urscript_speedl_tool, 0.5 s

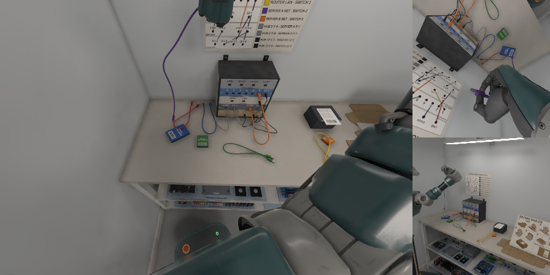R 31 113 511, -9 27 96, 0 96 -28, 0, tips 19 35 107, 19 55 108, 7 45 63, -10 43 56, -22 42 51. Base. Camera 633, 0 82 57, 100 0 0

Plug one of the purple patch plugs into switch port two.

speedl(in_tool([-0.032, 0.007, 0.030, 0.18, -0.43, -0.14]), a=5)
rq_move(255)
set_thumb([0.000, 0.000, 0.000])
set_index([0.000, 0.000, 0.000])
set_middle([0.000, 0.000, 0.000])
set_ring([0.000, 0.000, 0.000])
set_little([0.000, 0.000, 0.000])
set_base([0.000, 0.000, 0.000])
